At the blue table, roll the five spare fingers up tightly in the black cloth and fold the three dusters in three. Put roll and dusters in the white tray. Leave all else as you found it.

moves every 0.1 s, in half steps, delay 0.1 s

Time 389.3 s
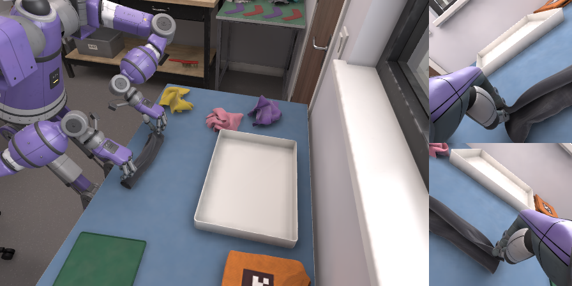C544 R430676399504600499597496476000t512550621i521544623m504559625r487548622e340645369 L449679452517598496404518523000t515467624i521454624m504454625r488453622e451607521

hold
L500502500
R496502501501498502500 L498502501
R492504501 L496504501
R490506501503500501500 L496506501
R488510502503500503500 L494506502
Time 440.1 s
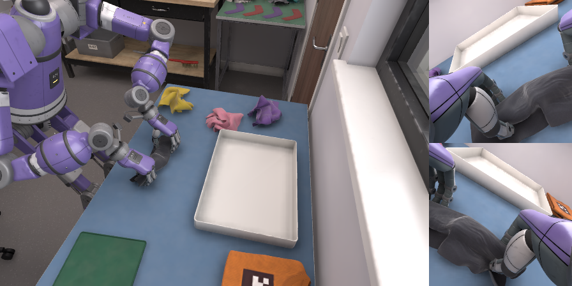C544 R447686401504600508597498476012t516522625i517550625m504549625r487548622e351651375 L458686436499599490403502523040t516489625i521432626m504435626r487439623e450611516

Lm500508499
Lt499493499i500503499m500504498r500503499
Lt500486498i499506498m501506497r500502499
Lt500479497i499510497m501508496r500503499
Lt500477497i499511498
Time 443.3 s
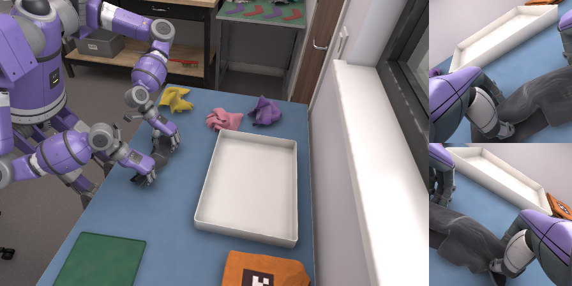C544 R447686401504600508597498476012t516522625i517550625m504549626r487548622e352651375 L458686436499599490403501524039t516489625i521434626m503436626r487439622e450611516

R504488499 L500488500t499484498i500507498m501507498r500502499
R504488499t500513499i503496499m500498499 L500488500t499486499i500506499
R504488499t500520496i503493497m501496498 L502488499
R506488498t501526494i502488496m501493497 L503488501t499484498i500507498
R508488497t500514498i501494499m500497499 L503488501t500482498i500508498m500508497
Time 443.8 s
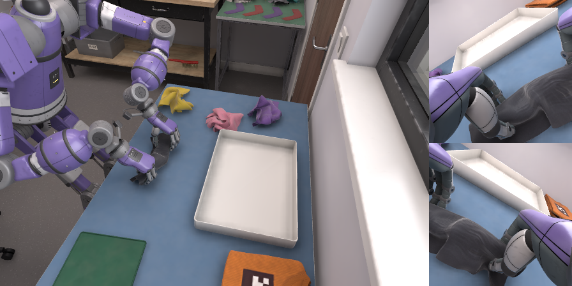C544 R447683400504600508597498476013t516523625i520551626m504550626r487548622e353651374 L458683436499599490403501523039t516490625i521434626m504437627r487440621e450609516

R509490497t500521496i499491497m500494498 L504490499t500480497i500509497
R509492497t501527493i498487495m501492496 L504490499t500478497i500510497m500509497
R509492495t501528493i498487495 L502492499t500476497i499511497
R511490494m501491496 L502492499r501502499e502490499
R511490496 L504490501e502490499
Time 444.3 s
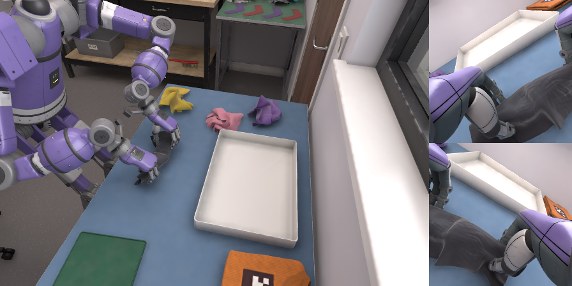C544 R449681399504600508597498476013t516523626i521551626m505550627r487549623e355650374 L459681436499599490403502523039t517489625i521434626m503437627r487440621e451608517

R509492497t501528492i499487495 L504490501t500475496m501510496e503492501
R509492497 L504492501i500512497e503494501
R509490497t501529492 L502490499e503494501
R509490497 L502490499e501494502
R508490497 L504490499e501492502
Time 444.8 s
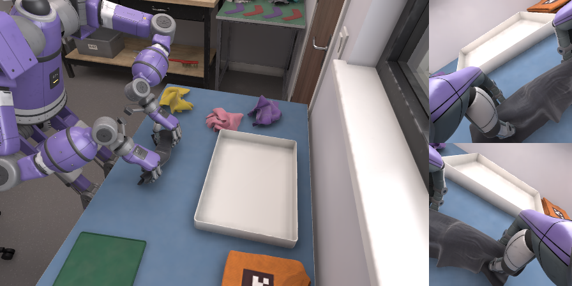C544 R452679398504600508597498476013t516523626i521551626m504550627r487549623e358650373 L460678436499599490403502523039t517489625i521434626m504437627r488440621e451606517

R508490497m500491495 L504490501e501492502
R508490497 L503490501e503494501
R507490496 L504488501e503494501
R507490496i499486494 L504488499e502492499
R508488497 L504488499
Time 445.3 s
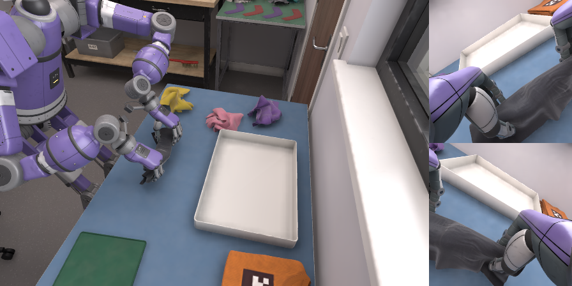C544 R454676398504600508597498476013t516523626i521551626m503550627r487549623e361650373 L461676436499599490403501523039t517489625i521434626m504437627r488440621e452604517

R506490498 L502490499
R506490498 L504490501
R506490498 L504490499
hold
R502496499i495487495 L500496500
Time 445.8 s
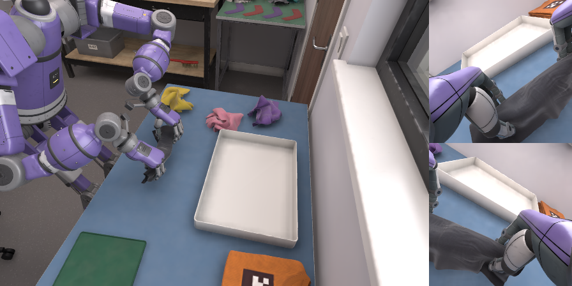C544 R456673397504600508597498476013t516522626i524550626m503550627r487549623e363649373 L462673436499599490403502524039t517489625i521434626m504437627r488440621e452603518

R502498499
hold
Ri499485494
hold
hold
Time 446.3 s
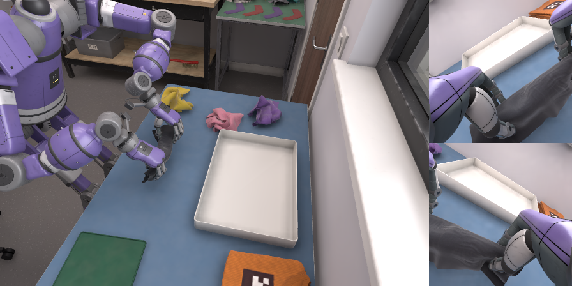C544 R457673397504600508597498476013t515523626i520552626m503550627r487548623e364649373 L462673436499599490403502523039t517489625i521434626m504437627r488440621e452602518

hold
hold
hold
hold
hold
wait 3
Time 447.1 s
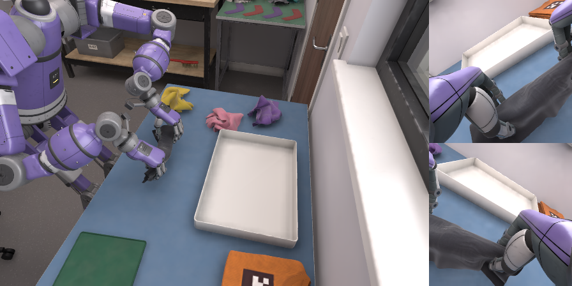C544 R457673397504600508597498476013t515523626i520552626m503550627r487548623e364649373 L462673436499599490403501523039t517489625i521434626m504437627r488440621e452602518

hold
hold
hold
hold
hold
hold
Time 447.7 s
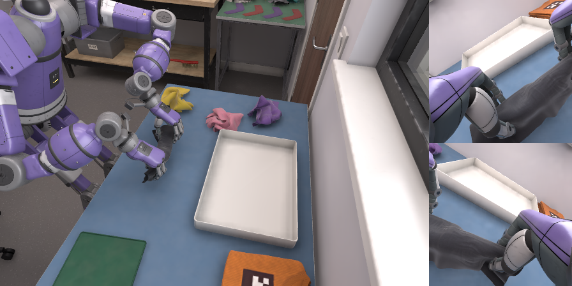C544 R457673397504600508597498476013t516523626i520552626m503550627r487548623e364649373 L462673436499599490403501523039t517489625i521434626m504437627r488440621e452602518

hold
hold
hold
hold
hold
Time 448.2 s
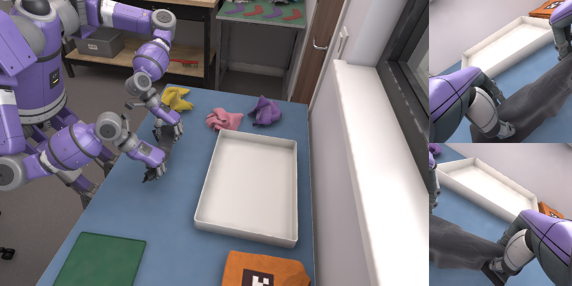C544 R457673397504600508597498476013t515523626i520552626m503550627r487548622e364649373 L462673436499599490403501523039t517489625i521434626m504437627r488440621e452602518

hold
R500496500 L502496499497500499500
R502492499499500498500 L504492499
R506484498501500496500 L506486500499498496500
R509480497500500494500 L510478499500498494500
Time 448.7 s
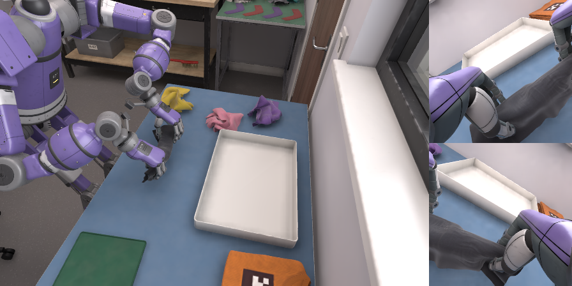C544 R457672397505600508597497476013t516523626i520552626m503550627r487548622e364649373 L462672435500599489403502523039t517489625i521434626m504437627r488440621e452602518

R511474496498500494500 L513474496498500494500
R514472497497500492500 L515472495498500494500
R516472497499500492500 L518472496497500492500e503480497
R516474497499502492500 L518474496497500492500
R518474496497502492500 L518474496497498492500
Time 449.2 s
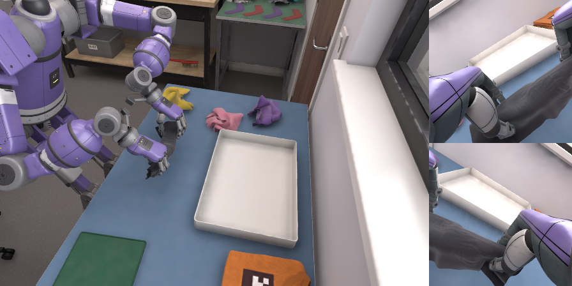C544 R460666396511599507597491476013t516523626i520552626m503550627r487548622e366648372 L466666435506599488403508523039t517489625i521434626m504437627r488440621e452599518

R518476496497500492500 L518476496497498492500
R520478496499500492500 L520476496497500492500
R519478494499500492500 L520478496499500492500
R520478496497500492500 L522480495499498492500
R520480496497502492500 L522482495497498492500
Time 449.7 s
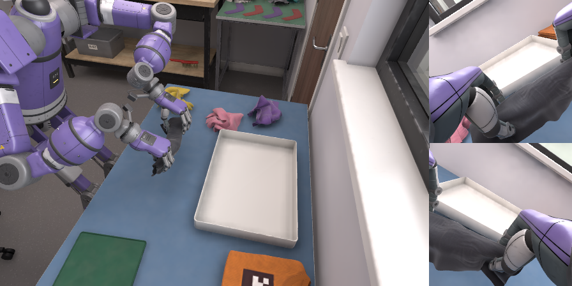C544 R465660395518598505596484476013t515523626i520552626m503550627r487548622e369647372 L472660433513598486404516522039t516489625i521435626m504437627r488440621e453596518

R522484495497502492500 L523482494497500491500
R522484495499500492500 L523482494497500491500r500501500
R523484494499500490500 L523484494497498492500e501488496
R525484494497500491500 L525484494499498492500
R525486494497502492500 L527484493499500492500r500502499
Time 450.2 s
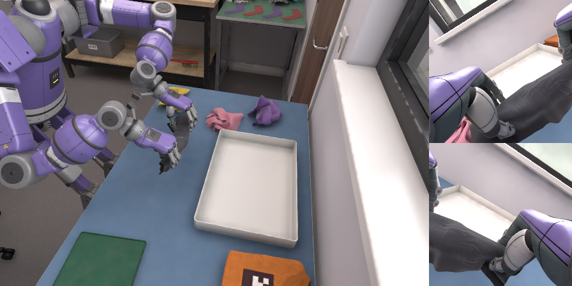C544 R472655393526597503594476475013t515523626i520552626m503550627r487548622e373646373 L478655432520597484405523520039t516489625i521435626m504437627r488439621e453594517

R525488494499502492500 L526488496497500492500
R527486493499500492500 L528486495497500492500
R525488494497500492500 L528488495497498492500
R523490494497500492500 L527490493497498492500
R522492495497500492500 L523492494497500492500
